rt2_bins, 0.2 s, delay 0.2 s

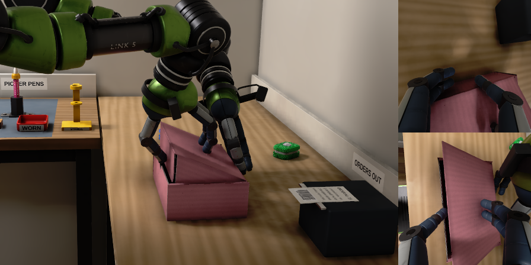R 446 -4 93, 28 37 -89, 96 -2 29, 60, tips 0 -39 146, 12 37 147, -12 39 146. L 555 10 56, 26 -33 -91, -27 -93 26, 36, tips 0 27 145, 12 -26 147, -12 -27 147. Base. Camera 275 -1004 410, 19 94 -27, 98 -18 4

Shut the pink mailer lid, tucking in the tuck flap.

0 121 128 124 128 127 128 150 128 130 127 128 125 128 128 126 128 128 128 128 128 128 128 181 128 128 128 128 128 128 128 128 128 128 128 128
